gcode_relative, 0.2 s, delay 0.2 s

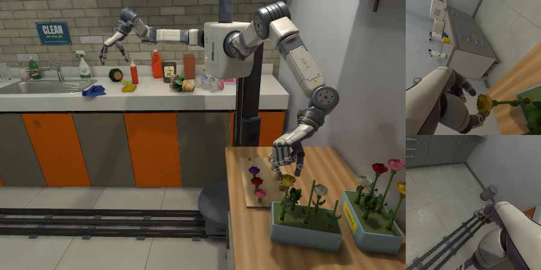R 617 -97 441, 0 0 -100, 100 0 0, 96, tips 15 -12 123, 21 106 124, 4 106 125, -13 107 122, -28 104 102. L 264 821 246, 16 44 -88, -94 33 0, 20, tips 15 -22 124, 15 -71 125, 7 -43 74, -10 -40 66, -22 -39 59. Camera 708 1282 670, -33 -83 -45, -92 38 -2

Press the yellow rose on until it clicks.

T2 G91 G1 X0.4 Y0.4 Z-0.2 A0.0 B0.0 C0.0 S14.3
T2 M100 (thumb) 0.1 -1.5 -0.2
T2 M100 (index) 0.1 1.9 -0.2
T2 M100 (middle) 1.3 0.2 -0.4
T2 M100 (ring) 0.0 0.4 -1.2
